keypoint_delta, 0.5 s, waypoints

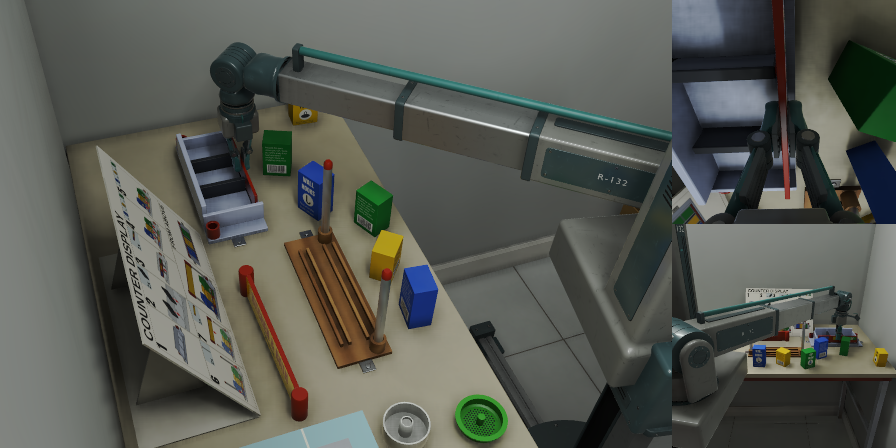R -150 1053 1203, 0 100 0, 94 0 34, 5. Base. Camera 1963, 3 71 70, 100 -4 0

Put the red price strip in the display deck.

R500517500504499502496499498 B500500500
